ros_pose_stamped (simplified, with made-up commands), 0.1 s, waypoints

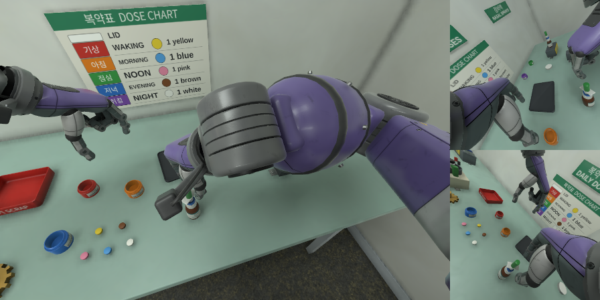R 366 -12 1014, 0 0 -100, 91 42 0, 22, tips 15 21 124, 15 73 125, 6 44 74, -10 40 66. L 491 133 1053, 0 0 -100, -69 72 0, 47, tips 15 -4 125, 15 -89 125, 6 -44 74, -10 -40 66. Base. Head -16 47. Camera 159 -22 1322, 65 -19 -73, -28 -96 0
right_pose: {position: {x: 0.3657, y: -0.0121, z: 1.0139}, orientation: {x: 0.537, y: 0.844, z: 0.001, w: 0.001}}
right_gripper: {position: 0.0221}
right_thumb: {thumb_x: 0.0149, thumb_y: 0.0209, thumb_z: 0.1244}
right_index: {index_x: 0.0149, index_y: 0.0725, index_z: 0.1255}
right_middle: {middle_x: 0.0065, middle_y: 0.0435, middle_z: 0.0739}
right_ring: {ring_x: -0.0098, ring_y: 0.0401, ring_z: 0.0659}
left_pose: {position: {x: 0.4907, y: 0.1331, z: 1.0527}, orientation: {x: -0.372, y: 0.928, z: -0.002, w: 0.000}}
left_gripper: {position: 0.0472}
left_thumb: {thumb_x: 0.0149, thumb_y: -0.0042, thumb_z: 0.1246}
left_index: {index_x: 0.0152, index_y: -0.0891, index_z: 0.1255}
left_middle: {middle_x: 0.0064, middle_y: -0.0438, middle_z: 0.0742}
left_ring: {ring_x: -0.0099, ring_y: -0.0402, ring_z: 0.0656}
base: {forward: 0.0000, left: 0.0000, turn_left: 0.000}
head: {pan: -0.279, tilt: 0.825}

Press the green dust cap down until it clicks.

right_pose: {position: {x: 0.3909, y: -0.0279, z: 1.0546}, orientation: {x: 0.588, y: 0.809, z: 0.001, w: 0.001}}
right_gripper: {position: 0.0519}
right_thumb: {thumb_x: 0.0149, thumb_y: -0.0006, thumb_z: 0.1245}
right_index: {index_x: 0.0148, index_y: 0.0945, index_z: 0.1255}
right_middle: {middle_x: 0.0064, middle_y: 0.0436, middle_z: 0.0733}
right_ring: {ring_x: -0.0098, ring_y: 0.0404, ring_z: 0.0658}
left_pose: {position: {x: 0.4901, y: 0.1328, z: 1.0530}, orientation: {x: -0.372, y: 0.928, z: -0.002, w: 0.000}}
left_gripper: {position: 0.0467}
left_thumb: {thumb_x: 0.0149, thumb_y: -0.0047, thumb_z: 0.1247}
left_index: {index_x: 0.0152, index_y: -0.0892, index_z: 0.1255}
left_middle: {middle_x: 0.0064, middle_y: -0.0438, middle_z: 0.0736}
left_ring: {ring_x: -0.0098, ring_y: -0.0402, ring_z: 0.0657}
base: {forward: 0.0000, left: 0.0002, turn_left: 0.000}
head: {pan: -0.262, tilt: 0.821}
